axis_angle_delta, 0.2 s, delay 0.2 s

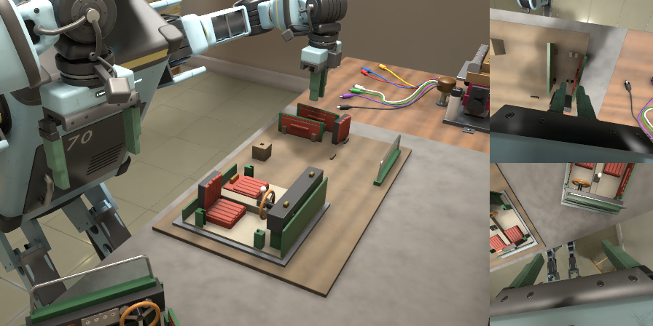R 389 -188 238, 0 0 -100, 0 -100 0, 110. L 338 483 105, 0 -1 -100, -6 100 -1, 20. Base. Camera 925 -559 609, -52 68 -51, 78 62 2

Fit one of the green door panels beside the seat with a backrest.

right position: 0.0 0.0 0.0
left position: -0.1 1.5 -1.0; rotation: 0.79 -0.61 -0.04 0.6
